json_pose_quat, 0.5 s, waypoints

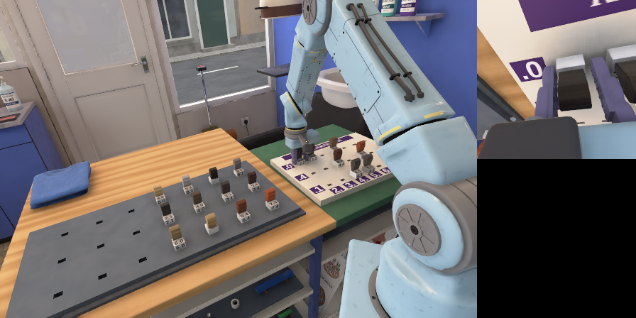R 376 -419 37, 1 0 -100, -67 -75 -1, 34. Base. Camera 178 362 495, 41 -78 -48, -91 -41 -10
{"arm": {"position": [0.376, -0.419, 0.037], "rotation": [0.003, -0.934, 0.356, -0.002], "gripper": 0.034}, "base": [0.000, 0.000, 0.000]}

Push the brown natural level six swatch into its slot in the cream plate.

{"arm": {"position": [0.382, -0.404, 0.100]}}
